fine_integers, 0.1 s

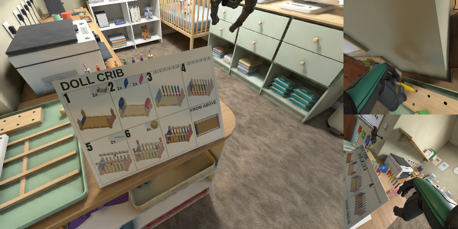R 656 -24 324, 8 29 -95, 26 92 30, 34, tips 15 22 124, 24 71 125, 6 71 125, -10 40 66, -21 39 60. L 387 832 143, 1 1 -100, -8 -100 -1, 2, tips 18 -34 106, 18 -58 108, 7 -44 63, -10 -42 56, -22 -42 51. Base. Head 11 34. Camera 171 18 456, 68 16 -71, 19 -98 -4
65649,-2381,32368,4254,30417,4638,3369,1486,2221,12425,2367,7085,12511,610,7095,12485,-971,4025,6569,-2138,3928,5963,38661,83232,14326,-31286,1283,-88,239,1787,-3376,10592,1833,-5784,10793,673,-4446,6317,-1014,-4197,5646,-2187,-4199,5121,0,0,0,1992,5994

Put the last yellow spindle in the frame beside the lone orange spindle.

65638,-2407,32375,4254,30412,4636,3355,1501,2227,12427,2365,7058,12511,607,7100,12482,-973,3960,6567,-2092,3906,5964,38907,82675,19883,-31282,1481,-76,0,1773,-3758,10392,1951,-5154,10460,675,-4484,6289,-1050,-4165,5683,-2160,-4231,5080,2,1,0,1986,5991
